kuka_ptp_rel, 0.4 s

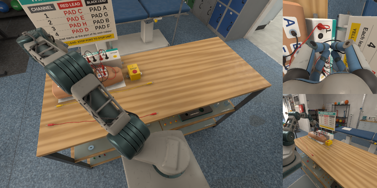R joints -58 25 41 62 25 40 53, 729 379 1021, 62 1 -78, 58 -68 45, 13, tips 0 -14 156, 17 0 157, 0 18 157, -12 0 156. Torso joints 566. Base. Head -18 56. Camera 8 141 1526, 53 -17 -83, -31 -95 0

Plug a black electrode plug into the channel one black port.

PTP_REL {A1 2.07, A2 -3.15, A3 5.68, A4 -5.28, A5 1.43, A6 1.88, A7 2.46}
GRIP(0.0)
